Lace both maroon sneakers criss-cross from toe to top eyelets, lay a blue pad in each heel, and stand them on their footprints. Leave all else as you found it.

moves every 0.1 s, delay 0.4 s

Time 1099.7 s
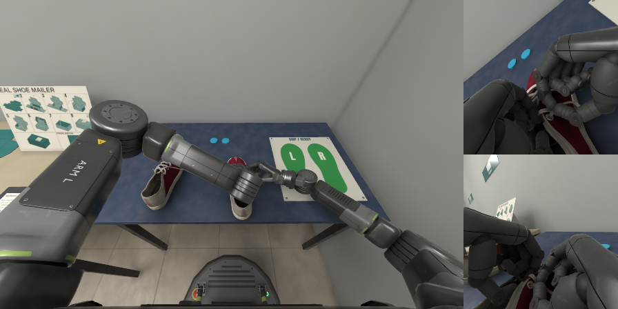C549 R514632331413543475457459580000t518538607i520551609m507544568r490542560l479540555e611608264 L508635327497600506517506402004t517466606i518439608m506456574r490460566l479461560e443555312 E500546

R500498497518506503500
R501498498518506503500
R501498499516506503500
R500498499515505503500 Li500501499
R500499499512504502500
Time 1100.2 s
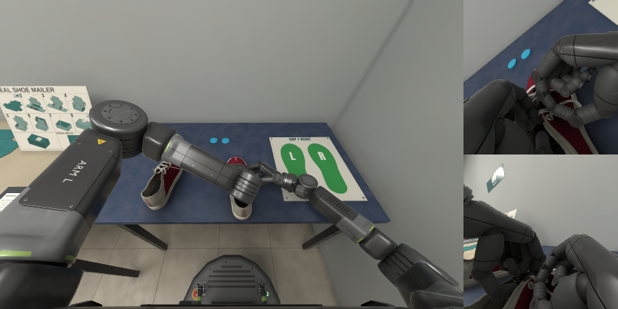C549 R514632331411543489463443573000t518538607i520551609m507544568r490542560l479540555e608614258 L508635327497600506517506402004t517467606i518439608m506456574r490460566l479461560e443555312 E500546

R500499499508502502500
R499499499504501501500
hold
R499499500
Li500500501
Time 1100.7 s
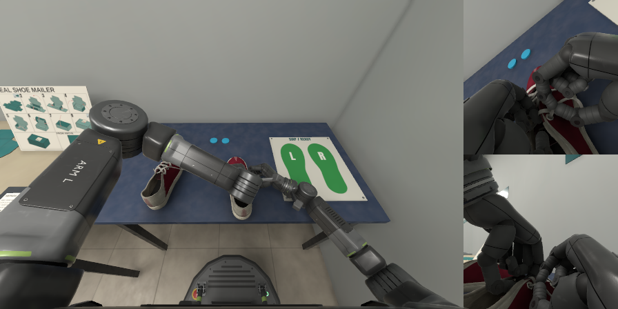C549 R515631332408540507472425560000t518538607i520551609m507544568r490542560l479540555e600623248 L508635327497600505517506402003t517467606i518440607m506456574r490460566l479461560e443555312 E500546

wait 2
L500501499
Lt500496500i500505500
L500502499
Li501505500
Lt500498500i501505499
L500501499i501505499m500500501
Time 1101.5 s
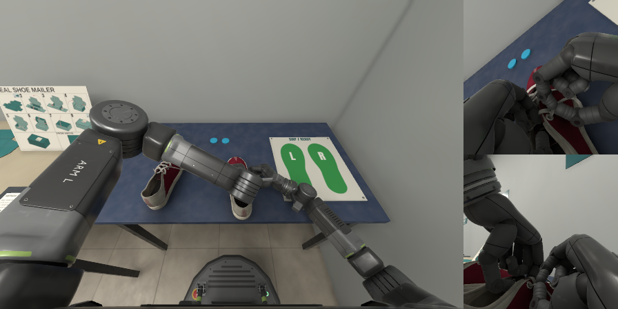C549 R515631332408539508473423558000t518538607i520551609m507544568r490542560l479540555e599624248 L508635327497600506517506402003t517466606i518440608m506456574r490460566l479461560e443555312 E500546

Lt500498500i500505499
Lt500497500i500504499
Lt500496500i501504499
L499500499t500496500i501504499
L499499499t500495500i500502500
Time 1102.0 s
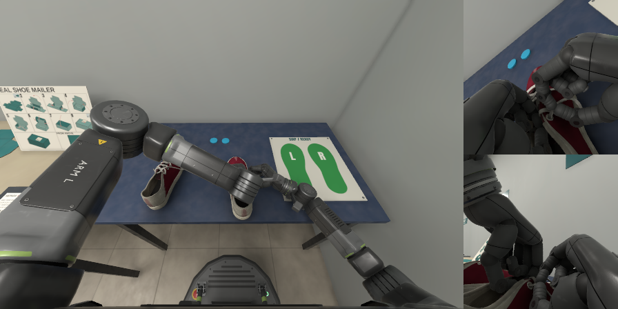C549 R515631332408539508473423558000t518538607i520551609m507544568r490542560l479540555e599624248 L509635327497600506517506402000t518462606i519447608m506457574r490460566l479461560e443555312 E500546

L499497499t500498499i500502499
L499496499t500495497i500505497m500500498r500500498l500500498
L498496499t501495496i501506496m500500497r500500497
Lm500500497l501500497
L499498499m500500497r500500497
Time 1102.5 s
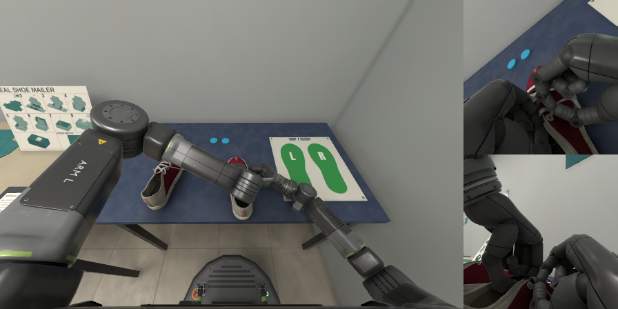C549 R515631332408539508473423558000t518538607i520551609m507544568r490542560l479540555e599624248 L509634327497600505517506402000t517460608i519448609m506457574r490460566l479461560e443555312 E500546

Lm500500497r500500497l501499498
Lm500500497l500500498
Lm500500497r500500497l500500498
Lm500500497l500500498
Lm500500497r500499498l500499498
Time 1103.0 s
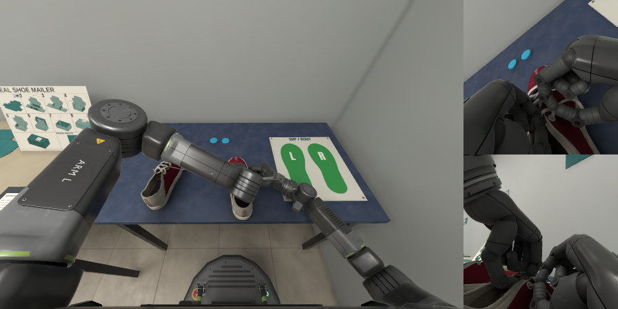C549 R515631332408539508473423558000t518538607i520551609m507544568r490542560l479540555e599624247 L509634327497600505517505402000t517460607i519449609m506457570r490460562l479461556e443555312 E500546

L498499500m500499498
Lm500499498r499499499l500499499
Lr499499499l500499499
hold
Lr500499499
hold
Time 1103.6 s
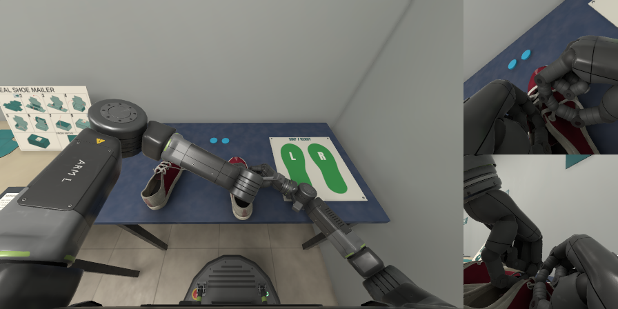C549 R515631332408539508473423558000t518538607i520551609m507544568r490542560l479540555e599624247 L508633327497600505517505402000t517460607i519449609m507456565r491459559l479459553e443555312 E500546

L499497499
R499499499 L499495499
L500493499
L500493499
hold
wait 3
